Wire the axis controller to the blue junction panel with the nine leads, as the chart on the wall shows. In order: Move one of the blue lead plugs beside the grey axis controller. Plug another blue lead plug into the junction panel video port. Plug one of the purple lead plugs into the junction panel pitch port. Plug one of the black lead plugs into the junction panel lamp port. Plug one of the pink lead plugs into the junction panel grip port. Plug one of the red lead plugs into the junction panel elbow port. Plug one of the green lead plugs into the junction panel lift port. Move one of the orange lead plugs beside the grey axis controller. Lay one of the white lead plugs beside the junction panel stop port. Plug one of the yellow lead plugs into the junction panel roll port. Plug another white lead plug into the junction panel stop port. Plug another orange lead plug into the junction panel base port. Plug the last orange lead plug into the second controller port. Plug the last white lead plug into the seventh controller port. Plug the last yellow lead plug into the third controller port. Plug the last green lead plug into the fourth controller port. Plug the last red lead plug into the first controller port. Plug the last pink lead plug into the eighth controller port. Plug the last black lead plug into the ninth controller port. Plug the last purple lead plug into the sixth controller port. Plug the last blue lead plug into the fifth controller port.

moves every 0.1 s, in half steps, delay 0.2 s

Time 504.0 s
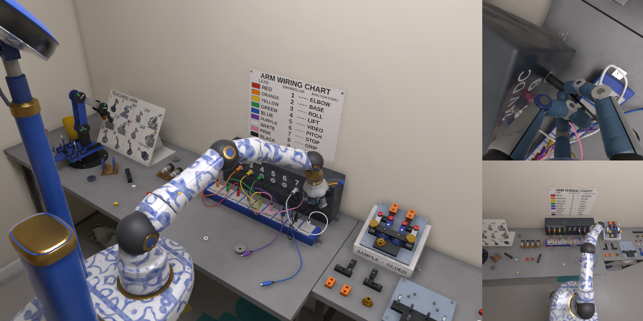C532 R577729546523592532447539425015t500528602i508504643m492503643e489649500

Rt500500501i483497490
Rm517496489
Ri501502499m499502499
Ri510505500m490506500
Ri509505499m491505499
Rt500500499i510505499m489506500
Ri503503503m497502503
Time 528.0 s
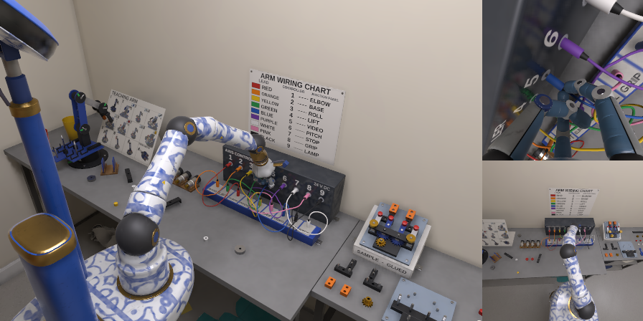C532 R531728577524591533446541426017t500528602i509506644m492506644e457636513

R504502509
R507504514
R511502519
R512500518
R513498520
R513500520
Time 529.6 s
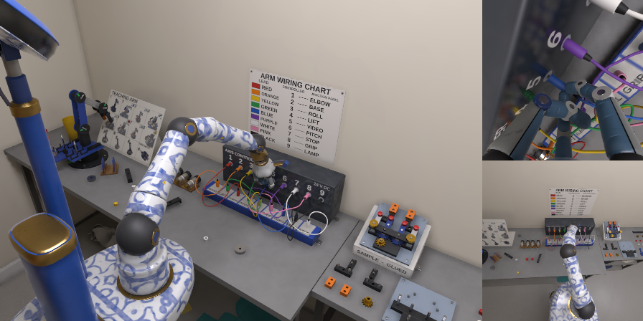C532 R531729578524591533446541426018t500528602i508508644m492508644e457637513

Rt500500499i505503499m497502499
Ri509505499m491505499
Rt500500499i509505499m491505499
Ri507504500m491505500
Ri500499502m498499502
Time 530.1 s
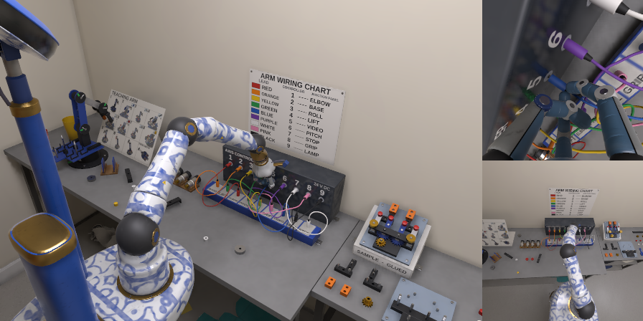C532 R531729579525591533446541426025t500528601i513511643m488510643e457637513

Rt500500501i497496503m502497503
Rm504496502
Rt500500501i498497501m503497501
hold
Ri499499500
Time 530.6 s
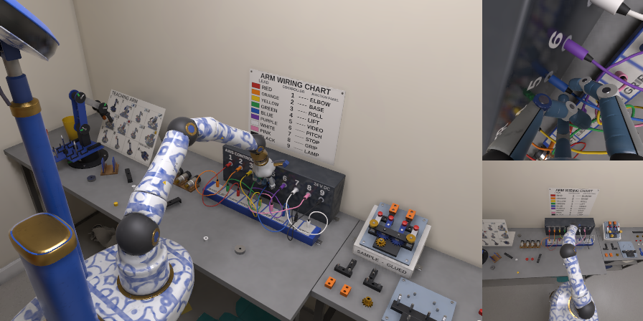C532 R531729579525591533446541426026t500528602i514509646m486510646e457637513

hold
Rm500499500
hold
R501502497
R501504494
R501502494
hold
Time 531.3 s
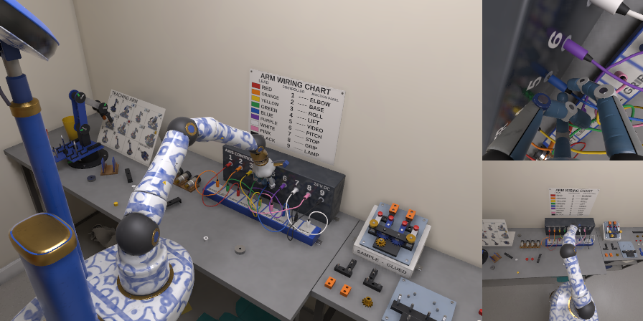C532 R531729578524591533446541426024t500528602i513508646m486508646e458637513

hold
hold
Ri485491492m516491492
hold
Ri484490491m516491490
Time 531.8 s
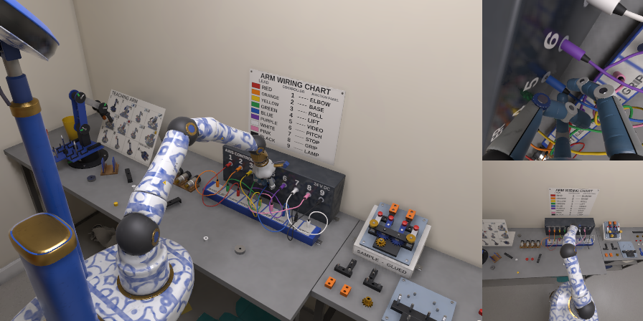C532 R531729578524591533446541426020t500528602i511507645m489506645e458637513

Ri483491489m518491488
hold
Ri483493489
Rt500500499i483494490
hold
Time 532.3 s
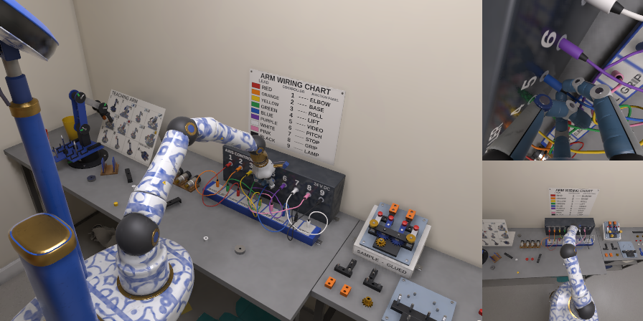C532 R531729577524591533446541426016t500528601i509502644m491503644e457637513

hold
R506500508
R506500513
R510500515
R512500518
R512500518
R513498515
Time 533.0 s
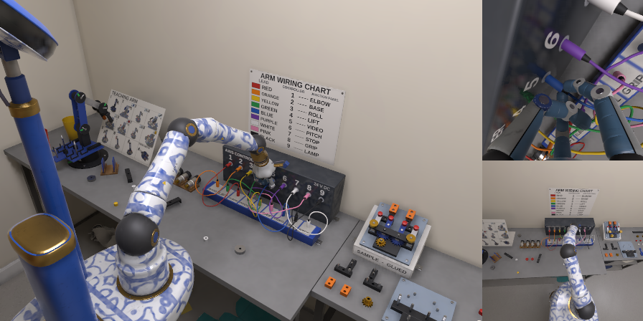C532 R531730579524592532446540426017t500528601i509505644m491505644e458638514

Rt500500501
Rt500500499
R503502505
R499502498
R497502495
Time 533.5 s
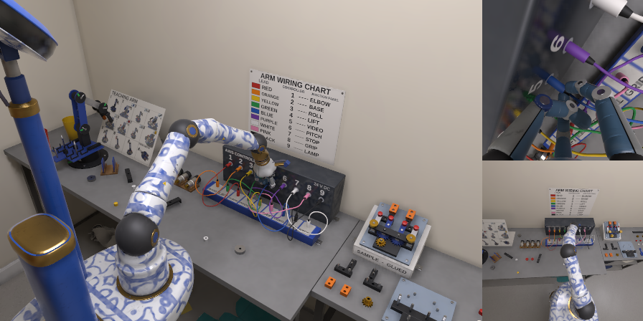C532 R532729579524591533446540426018t500528601i509506645m490507645e458639514

R498500497t500500501i483493490m518492489
R499498498
hold
hold
Rt500500501i501502498m500501498
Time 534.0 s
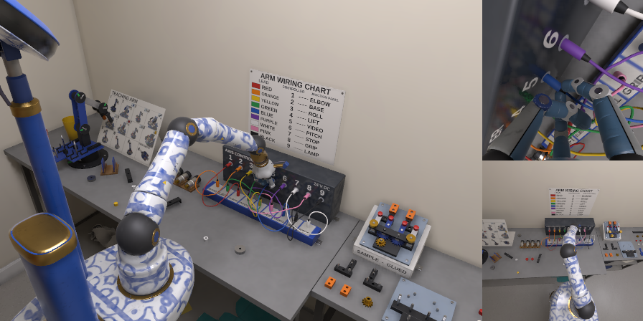C532 R531730578524591533446541426015t500528601i509502644m490502644e458637513

Ri509505499m491505499
Rt500500499i509505499m491505499
Ri510505499m491505498
Ri502503502m498503502
Ri497501503m503501503
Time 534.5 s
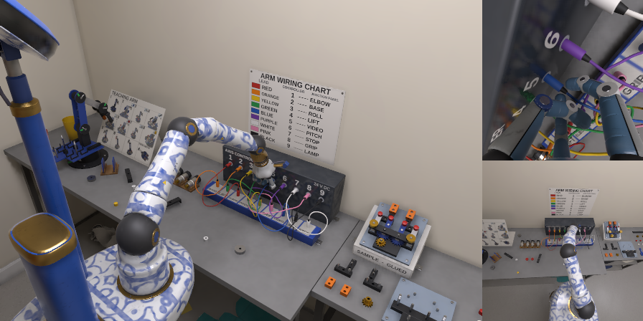C532 R531730578525591533446541426028t500528601i517507642m482506642e458637513

Rt500500501i494499503m506499503
Ri496499502m504499502
Rt500500501m503500501
Rt500500501
hold
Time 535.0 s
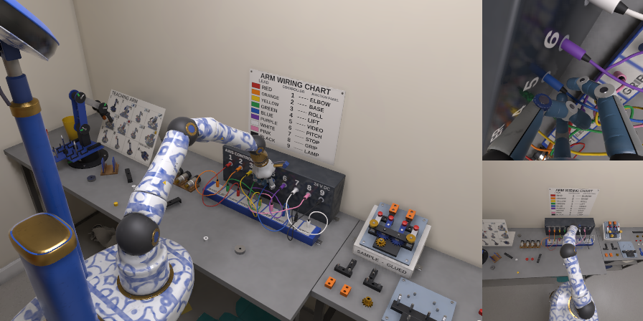C532 R531730578525591533446541426024t500528602i514507646m486508646e458637513

hold
R489474483499496498500
R479450468498488497500
R477448470491466487500
R484462480483442478500
R488472486480430475500
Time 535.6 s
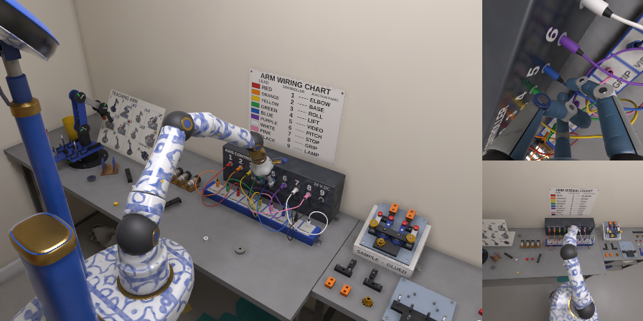C532 R528721573525591534459542419024t500528603i514507646m487508646e454628508

R492474488482426473500
R492476488481426472500
R493478490481428472500
R494476492481428472500
R494476492479428473500
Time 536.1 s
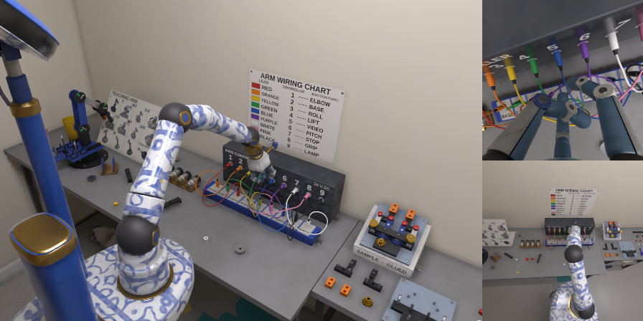C532 R525714570526590536531527409024t500528602i514507646m487508646e455619501

R494476492481428472500
R493476490480430470500
R492476488480430470500
R492476491480428470500
R493478490480428470500
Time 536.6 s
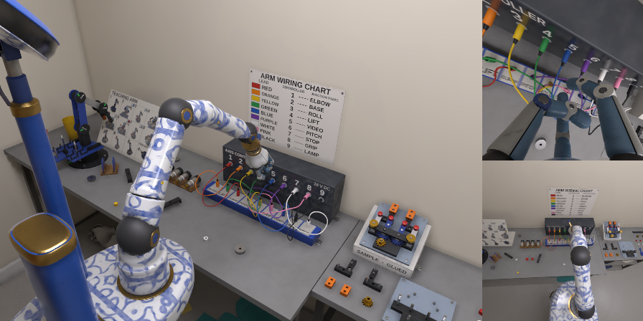C532 R523708567527589537586495449024t500528602i514507646m487508646e457612493

R493478490480430470500
R492478488480430470500
R489478488480430470500
R491480487479430468500
R491480487479430468500
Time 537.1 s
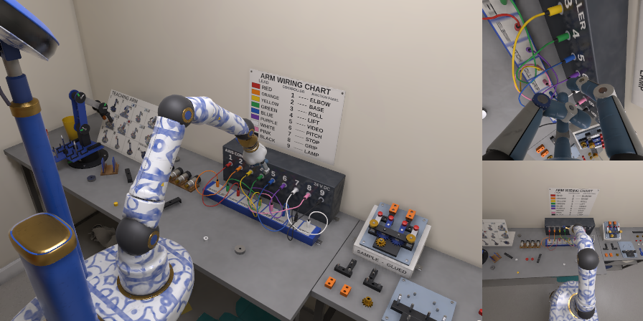C532 R521701564528588539591463518024t500528603i514507646m487508646e459607484

R490480485477430470500
R489482483479432468500
R489484483479432468500
R488486482478430467500
R488488482478430467500
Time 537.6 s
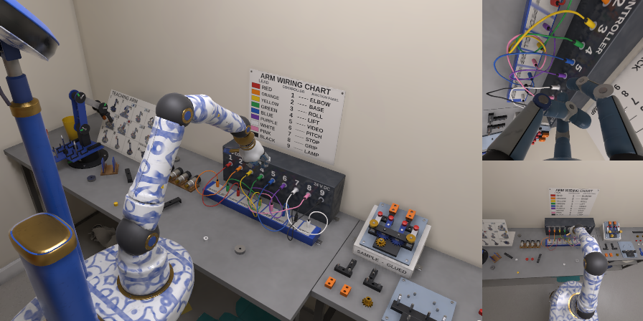C532 R518696560529587541544450575024t500528602i514507646m487508646e459603476

R485488481478432467500
R483492478478432467500
R482496476479434468500
R481502472483448475500
R480506470488464482500
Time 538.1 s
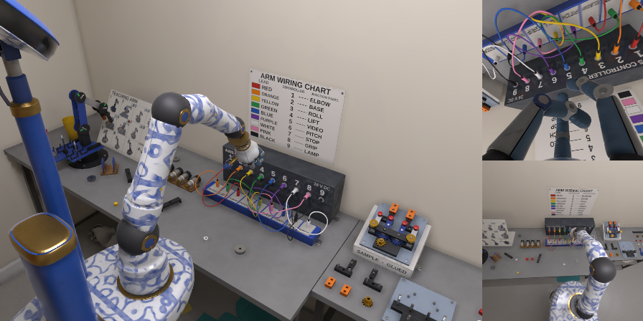C532 R514694554530585543471466589024t500528603i514507646m487508646e459599468

R487504480493480490500
hold
hold
hold
hold
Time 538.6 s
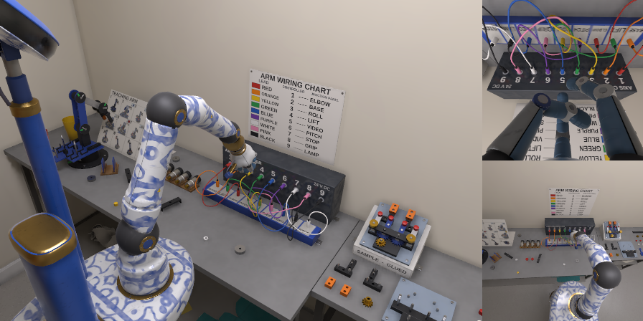C532 R511695550530585543453474584024t500528602i514507646m487508646e457597464

hold
hold
hold
hold
hold
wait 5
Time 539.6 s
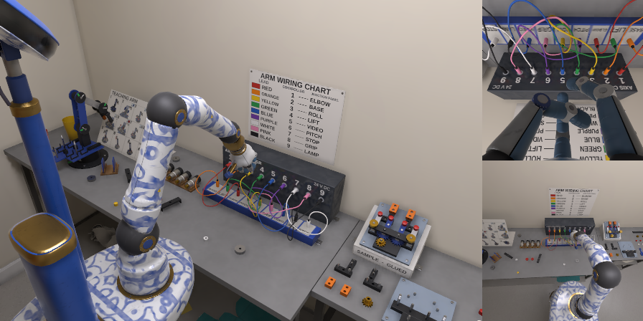C532 R511695550530585543454474585024t500528603i514507646m487508646e457597465

hold
hold
hold
hold
hold
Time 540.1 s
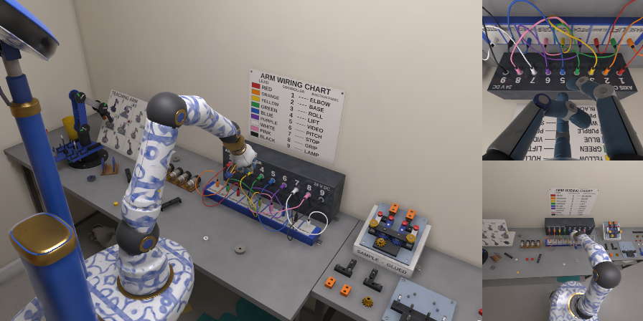C532 R511695550530585543454474585024t500528602i514507646m487508646e457597465

done
